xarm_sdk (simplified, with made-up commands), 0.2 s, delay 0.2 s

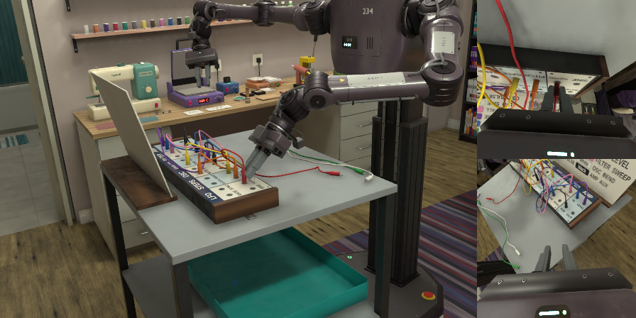R 446 -428 209, 32 46 -83, 70 -70 -11, 22. L 667 86 72, 70 -11 -71, 16 99 0, 10. Base. Camera 1324 942 491, -56 -76 -33, -79 61 -6
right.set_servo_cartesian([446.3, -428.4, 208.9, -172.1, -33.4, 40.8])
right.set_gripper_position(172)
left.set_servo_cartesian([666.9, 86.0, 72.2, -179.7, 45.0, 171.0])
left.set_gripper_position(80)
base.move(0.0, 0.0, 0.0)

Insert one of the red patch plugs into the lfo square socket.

right.set_servo_cartesian([448.6, -428.6, 208.3, -172.0, -33.3, 40.8])
left.set_servo_cartesian([663.9, 87.5, 39.2, -180.1, 42.3, 170.2])
left.set_gripper_position(2)
base.move(0.1, -0.1, 0.0)
